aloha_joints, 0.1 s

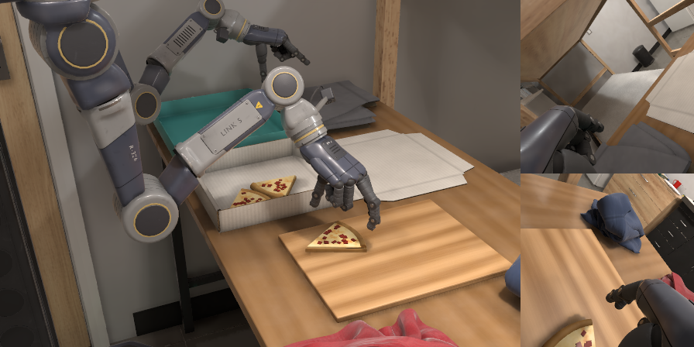R joints -9 16 4 102 -34 -97 52, 472 -269 83, 0 0 -100, 53 -85 0, 96, tips 15 -12 123, 24 106 124, 6 106 125, -10 40 66, -21 39 59. L joints 18 29 10 88 37 -74 -50, 600 300 159, 38 -8 -92, -84 39 -38, 72, tips 15 12 123, 16 -106 124, 6 -44 75, -10 -40 66, -21 -39 59. Torso joints 567. Base. Camera 48 -1061 621, 29 84 -46, 94 -35 -5
[0.315, 0.514, 0.169, 1.534, 0.649, -1.294, -0.869, 0.75, 0.015, 0.012, 0.123, 0.016, -0.106, 0.124, 0.006, -0.044, 0.075, -0.010, -0.040, 0.066, -0.021, -0.039, 0.059, -0.154, 0.275, 0.070, 1.782, -0.592, -1.697, 0.914, 1.00, 0.015, -0.012, 0.123, 0.024, 0.106, 0.124, 0.006, 0.106, 0.125, -0.010, 0.040, 0.066, -0.021, 0.039, 0.059, 0.567, 0.000, 0.000, 0.000]

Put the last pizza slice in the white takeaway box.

[0.315, 0.514, 0.169, 1.534, 0.649, -1.294, -0.869, 0.75, 0.015, 0.012, 0.123, 0.015, -0.106, 0.124, 0.006, -0.043, 0.075, -0.010, -0.041, 0.066, -0.021, -0.039, 0.059, -0.159, 0.245, 0.069, 1.759, -0.591, -1.652, 0.950, 1.00, 0.015, -0.012, 0.123, 0.024, 0.105, 0.124, 0.006, 0.106, 0.125, -0.010, 0.040, 0.066, -0.021, 0.039, 0.059, 0.567, 0.000, 0.000, 0.000]
